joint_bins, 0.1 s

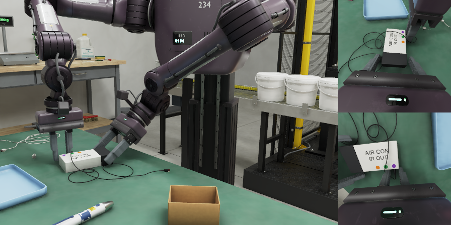R joints 103 51 -125 107 -64 0 -91, 442 -253 22, 0 0 -100, 82 -58 0, 24. L joints 84 -1 -122 107 -31 -60 141, 388 -160 21, 63 -45 -64, -58 -82 1, 82. Torso joints 719. Base. Camera 1090 345 332, -89 -40 -23, -41 91 1

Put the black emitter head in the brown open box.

134 131 130 132 122 132 129 55 128 134 135 138 117 126 131 183 128 128 128 128
